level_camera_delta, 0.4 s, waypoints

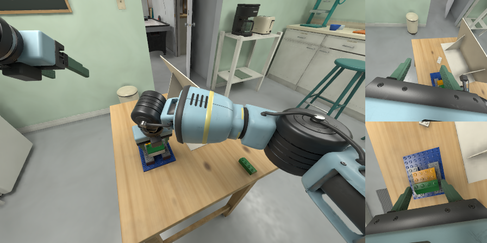R -103 395 318, -12 95 28, 93 1 38, 74. L -286 135 331, -3 67 74, 100 -1 5, 74. Base. Camera 478, 0 67 74, 100 0 0

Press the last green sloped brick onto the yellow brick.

R553428496509511503500 L500500500 B500500500
